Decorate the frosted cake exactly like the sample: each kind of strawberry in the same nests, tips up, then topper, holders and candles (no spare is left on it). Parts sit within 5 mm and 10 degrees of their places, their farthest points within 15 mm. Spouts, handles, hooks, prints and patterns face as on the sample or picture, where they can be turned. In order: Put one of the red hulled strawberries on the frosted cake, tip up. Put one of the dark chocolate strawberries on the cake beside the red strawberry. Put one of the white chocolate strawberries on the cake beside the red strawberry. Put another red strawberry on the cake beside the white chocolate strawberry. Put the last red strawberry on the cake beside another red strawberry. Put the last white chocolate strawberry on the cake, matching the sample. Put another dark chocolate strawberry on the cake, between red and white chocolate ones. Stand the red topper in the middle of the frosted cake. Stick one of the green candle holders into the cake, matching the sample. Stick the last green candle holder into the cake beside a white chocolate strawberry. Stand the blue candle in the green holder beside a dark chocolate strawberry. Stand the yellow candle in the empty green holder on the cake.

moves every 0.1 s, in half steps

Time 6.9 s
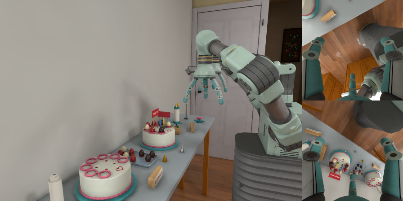C511 R592541540500600500464500407142t500418647i571541647m429541647e636512586 L557542457500600500535500594142t500582647i571459647m429459647e583513399

R503498501 L503498501
R503496501 L503494501
R503488501e497490499 L503486501e497490504
R504476500e497478499 L504474500e497478504
R504462498e496464500 L504462500e496464502
R504450498e497454499 L504452498e497454504
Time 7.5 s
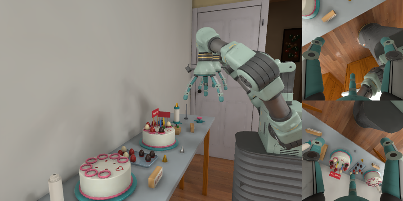C511 R592538540500600500464500407142t500418647i571541647m429541647e636509586 L557539457500600500535500594142t500582647i571459647m429459647e583510400

R503440501e500446496 L502442499e501446506
R503436501e502444495 L502436499e502444508
R503442501e500448496 L503440501e501446506
R503448501e497450499 L503446501e498450505
R503450501e497452499 L503450501e497450504
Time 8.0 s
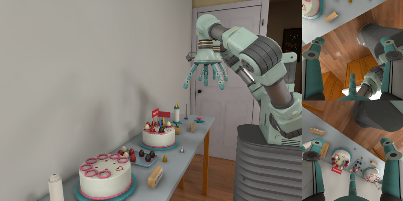C511 R592525540500600500464500407142t500418647i571541647m429541647e637497585 L557526457500600500535500594142t500582647i571459647m429459647e584498400

R503448501e497450499 L503448501e497450504
R504448498e496452500 L504448500e496450502
R504448498e496450500 L504448500e495450503
R504448500e496450500 L504446500e495450503
R503446501e497448499 L503446501e497448504
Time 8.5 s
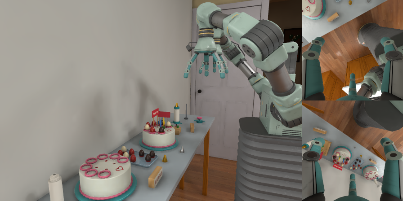C511 R592514540500600500464500407142t500418647i571541647m429541647e637485585 L557515457500600500535500594142t500582647i571459647m429459647e584487400

R503446501e497450499 L503444501e498448505
R503446501e497450499 L503446501e498448505
R504448500e497450499 L503446501e497450504
R504448500e496452500 L503448501e495450503
R503448501e496452500 L504448500e495450503
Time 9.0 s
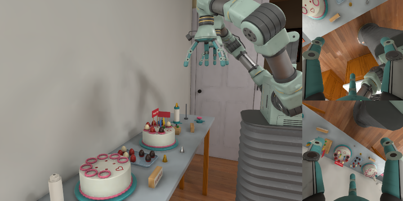C511 R592502540500600500464500407142t500418647i571541647m429541647e637474585 L557503457500600500535500594142t500582647i571459647m429459647e584475400

R503448501e496450500 L504448500e496450502
R503446501e497450499 L504446500e497450504
R504448498e497450499 L503448501e497450504
R504454500e493456504 L503454501e492454502
R504466500e490464507 L503464501e488462499
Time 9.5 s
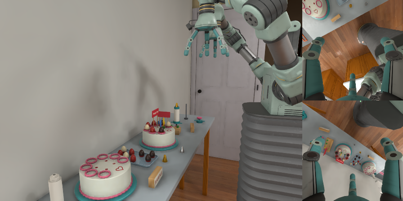C511 R592491540500600500464500407142t500418647i571541647m429541647e637463585 L557492457500600500535500594142t500582647i571459647m429459647e584464400

R503478501e492478506 L503478501e490478498
hold
L502498499
hold
hold
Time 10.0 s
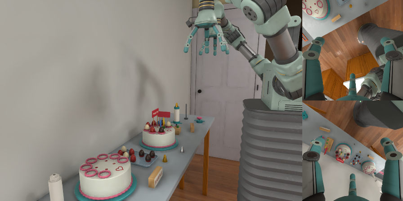C511 R592489540500600500464500407142t500418647i571541647m429541647e636460586 L556490457500600500535500594142t500582647i571459647m429459647e583461399

hold
hold
B502502502
B506507509
B513514519
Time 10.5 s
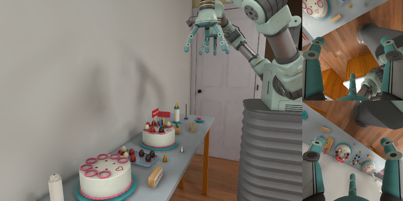C511 R591489540500600500465500406142t500418647i571541647m429541647e634460585 L557489456500600500534500594142t500582647i571459647m429459647e582461398

B520523530
B527531540
B533539549
B538545557
B541550563
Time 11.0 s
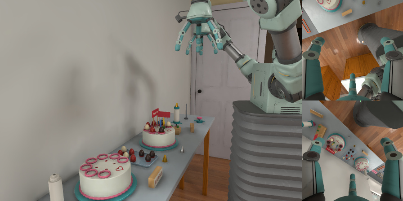C511 R564489517500600500479500402142t500418647i571541647m429541647e601460568 L542490430500600500520500598142t500582647i571459647m429459647e577461376

B543554567
B545556571
B547558573
B547558573
R503498496 B546556570
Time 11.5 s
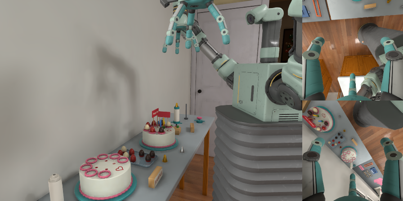C511 R530489472500600500503500400142t500418647i571541647m429541647e553460530 L529489382500600500496500600142t500582647i571459647m429459647e576461338

B543553567
B540549562
B537545556
B532538548
B526530540
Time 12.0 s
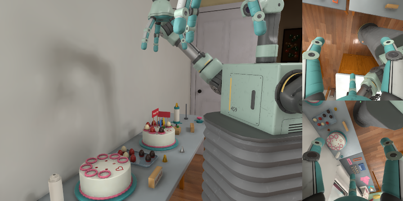C511 R509489425500600500524500403142t500418647i571541647m429541647e520460489 L527490337500600501476499597142t500582647i571459647m429459647e582461305

B519522529
B513514519
hold
hold
hold
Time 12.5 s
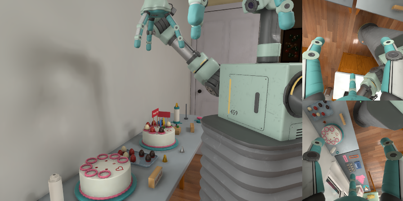C511 R505489413500600500529500404142t500418647i571541647m429541647e512460477 L528490325500600500470500595142t500582647i571459647m429459647e584461297

hold
hold
hold
hold
hold
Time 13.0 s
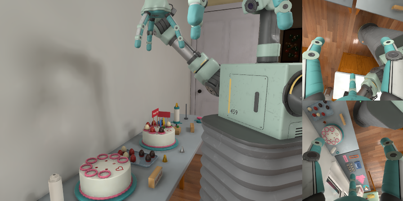C511 R505489413500600500529500404142t500418647i571541647m429541647e511460476 L528490325500600500470500595142t500582647i571459647m429459647e584461297

hold
hold
hold
hold
R499508507t500504500i497498500m503498500
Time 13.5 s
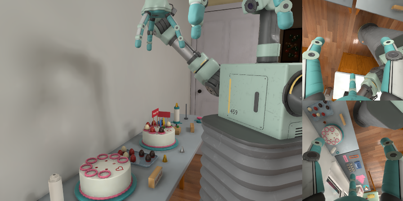C511 R505489413500600500529500404142t500418647i571541647m429541647e512460476 L528489326500600500470500595142t500582647i571459647m429459647e584461297

R495520516t500512500i490494500m510494500
R490544534500498500500i490494500m510494500
R486564552t500510499i491495499m509495499
R480584568500496500500t500506500i491495500m509495500
R478594578t500505500i490495500m510495500
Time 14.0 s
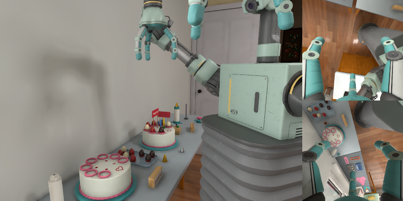C511 R502499420500600500530500405117t500433647i557533647m443533647e507468485 L528490326500600500470500595142t500582647i571459647m429459647e584461297

R477598580500496500500t500505500i490494500m510494500
R477600579t500506500i490494500m510494500
R476600577500496500500t500508500i490494500m510494500
R477600574t500508500i490494500m510494500
R477600574500496500500t500509500i490494500m510494500
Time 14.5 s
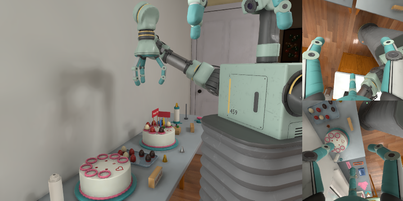C511 R496522437500600500533500406087t500443647i542524647m458524647e503485504 L528489326500600500470500595142t500582647i571459647m429459647e584461297

R477600574t500508500i490494500m510494500
R477602576500496500500t500509500i490494500m510494500
R477602576t500510500i495497500m505497500
R478602573500496500500t500512500i495497500m505497500
R477602571t500512500
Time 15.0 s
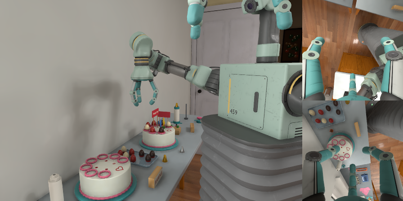C511 R490545454501600500535499406060t500458647i531518647m469518647e508502520 L528489326500600500470500595142t500582647i571459647m429459647e584461297

R477602571501496502500t500504499i493496498m507496498
R477602571t500514496i480489492m520489492
R477602571501496502500t500504499i496498499m504498499
R477602571t500513497i489494496m511494496
R477602571500496500500t500496502i511506504m489506504
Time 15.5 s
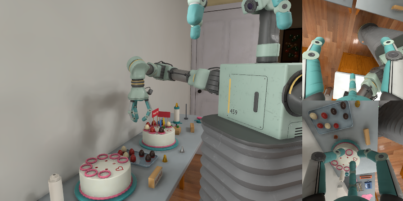C511 R485568470500600500538500407033t500471645i519511644m481511644e517516532 L528489326500600500470500595142t500582647i571459647m429459647e584461297

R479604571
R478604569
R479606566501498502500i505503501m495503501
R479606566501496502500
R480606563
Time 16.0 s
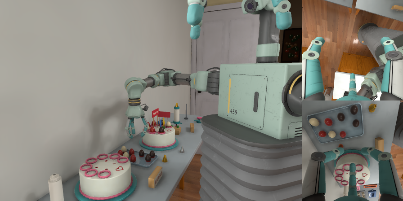C511 R479592485501600500540499408050t500467646i528516647m472516647e525525538 L528489326500600500470500595142t500582647i571459647m429459647e584461297

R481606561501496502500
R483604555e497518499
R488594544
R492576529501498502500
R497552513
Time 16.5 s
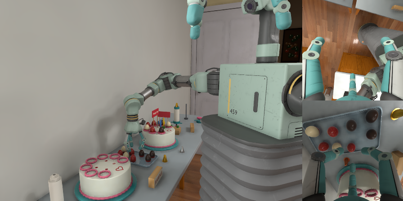C511 R475615497501600500542500409050t500467646i529517647m471517647e525529539 L528489326500600500470500595142t500582647i571459647m429459647e584461297

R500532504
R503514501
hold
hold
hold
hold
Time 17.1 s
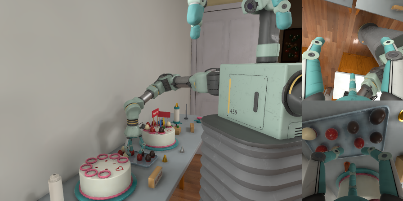C511 R475619497500600500542500409050t500467646i529517647m471517647e524530538 L528489326500600500470500595142t500582647i571459647m429459647e584461297

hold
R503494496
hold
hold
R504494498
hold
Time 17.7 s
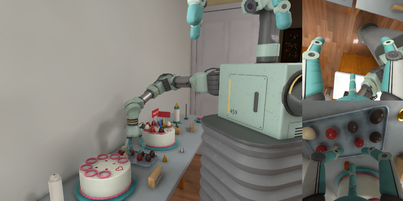C511 R475619497500600500542500409050t500467646i529517647m471517647e524530538 L528489326500600500470500595142t500582647i571459647m429459647e584461297

hold
hold
R504498500500494500500
R510498502500486500500
R517496503500476500500
R522494505500466500500
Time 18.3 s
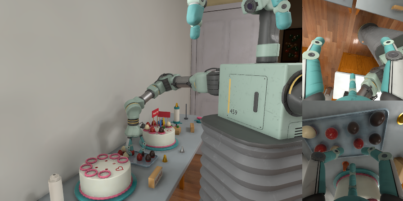C511 R476619498500600500548500412050t500467646i529517647m471517647e525530539 L528489326500600500470500595142t500582647i571459647m429459647e584461297

R524494504500460500500
R525494505500458500500
R525496505500458500500
R523494506500460500500
R520496504500468500500
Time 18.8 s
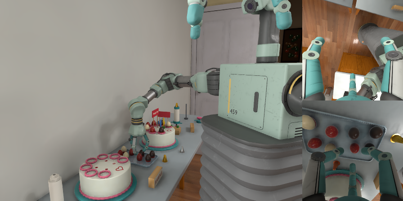C511 R481618499500600500573500432050t500467646i529517647m471517647e529530541 L528489326500600500470500595142t500582647i571459647m429459647e584461297

R514496502500476500500
R509496500
R504496500500494500500
hold
hold
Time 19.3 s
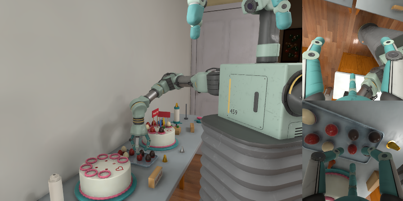C511 R483618499500600500580500440050t500467646i529517647m471517647e531529542 L528489326500600500470500595142t500582647i571459647m429459647e584461297

hold
R502516499t500505500i496498500m504498500
R503534501
R503548501t500505500i496498500m504498500
R503544501t500505500i496497500m504497500
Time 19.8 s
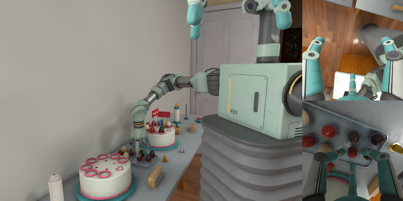C511 R483624500501600500580500440041t500472646i525515647m475515647e529531541 L528489326500600500470500595142t500582647i571459647m429459647e584461297

R502528499t500505500i496497500m504497500
Rt500505500i496497500m504497500
Rt500505500i496498500m504498500
Rt500505500i496498500m504498500
Rt500505500i496498500m504498500
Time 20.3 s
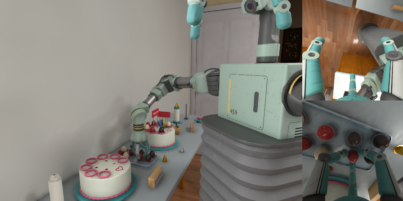C511 R483627500500600500580500440028t500479647i520511647m480511647e528532540 L528489326500600500470500595142t500582647i571459647m429459647e584461297

Rt500499500i495498500m501500500
Rt500502499i496498498m504498498
Rt500504498i494497497m506496497
Ri497498498m505497498
R504496498
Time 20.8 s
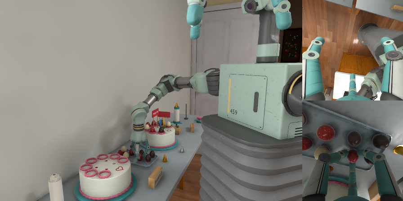C511 R482627500500600500580500440026t500480646i518511647m481511647e528532540 L528489326500600500470500595142t500582647i571459647m429459647e584461297

R504486498t500503499
R503470496
R496446491
R488424477
R473412455
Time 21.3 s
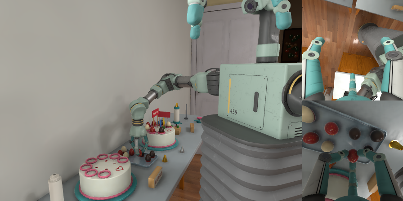C511 R481618498500600500580500440026t500480646i519511647m481511647e529530541 L528489326500600500470500595142t500582647i571459647m429459647e584461297

R462410432e450478471
R448418414
R443426403
R440438398i496497498
R440446393
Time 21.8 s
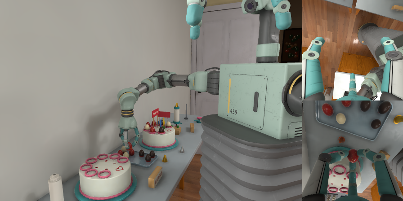C511 R469602478500600500580500440026t500480646i519510646m481511647e516526532 L528490326500600500470500595142t500582647i571459647m429459647e584461297

R440454393t500504498
R438458393
R437464391
R433470388
R435478387
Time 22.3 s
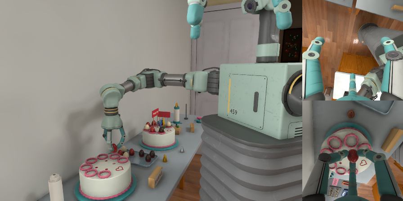C511 R455594454501600500580500440026t500480646i519510646m481511647e498523512 L528489326500600500470500595142t500582647i571459647m429459647e584461297

R435486387
R436496389
R438506393
R446524409
R459538431m505496498
